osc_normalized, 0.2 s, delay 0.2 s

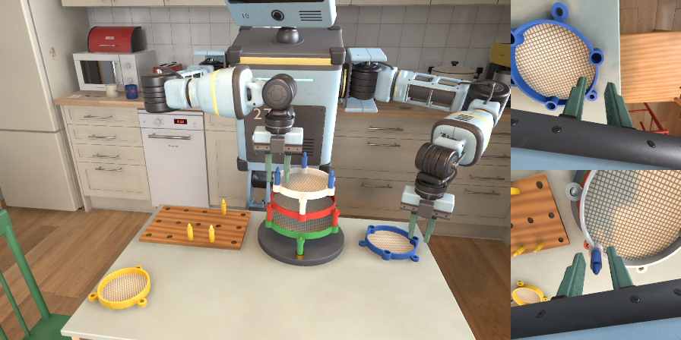R 423 9 312, 0 0 -100, -1 100 0, 30. L 401 374 160, 0 0 -100, 34 94 0, 26. Base. Camera 1178 65 673, -90 -13 -41, -14 99 0

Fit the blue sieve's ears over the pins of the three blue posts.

[0.005, -0.018, 0.273, 0.000, 0.000, 0.000, 0.45, 0.000, 0.000, 0.000, 0.000, 0.000, 0.000, 0.53, 0.000, 0.000, 0.000]
